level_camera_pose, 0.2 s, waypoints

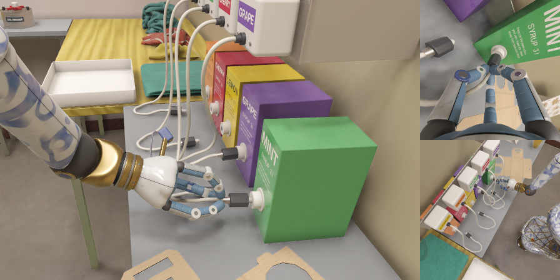R 29 401 446, 90 41 12, 32 -46 -83, 3, tips 0 -9 148, 7 3 144, -10 7 148. Camera 474, 2 53 85, 100 -4 0
R507600362590541512532454417003t500500500i500500500m500500500

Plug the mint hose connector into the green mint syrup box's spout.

R509601362590541512532454417000t500510495i496499498m512492494
